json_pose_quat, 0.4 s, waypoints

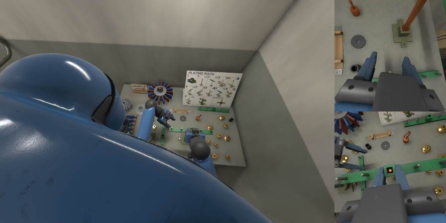R 351 42 1068, 55 31 -78, 49 -87 0, 26. L 365 188 956, 16 -61 -78, -97 -26 0, 61. Base. Camera 84 37 1723, 39 27 -88, 56 -83 0
{"right": {"position": [0.351, 0.042, 1.068], "rotation": [0.084, -0.911, -0.242, -0.323], "gripper": 0.026}, "left": {"position": [0.365, 0.188, 0.956], "rotation": [0.204, 0.749, -0.573, 0.262], "gripper": 0.061}, "base": [0.000, 0.000, 0.000]}

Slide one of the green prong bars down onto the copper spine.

{"right": {"position": [0.350, 0.043, 0.978], "rotation": [0.086, -0.911, -0.242, -0.323], "gripper": 0.015}}
